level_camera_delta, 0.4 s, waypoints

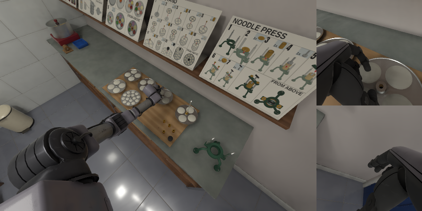R 478 567 -134, 7 99 -10, 89 -1 45, 96, tips 15 -12 123, 26 105 124, 5 106 125, -16 106 122, -40 102 103. L 21 794 635, 45 89 3, 21 -7 -98, 21, tips 15 -21 108, 23 -72 110, 5 -43 74, -11 -40 66, -27 -38 59. Base. Head 56 57. Camera 850, 0 84 55, 100 0 0

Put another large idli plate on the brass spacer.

R500500500t500500500 L513514500500500500501t500500500i500500500m500500499r500500499l500500500 B500500500
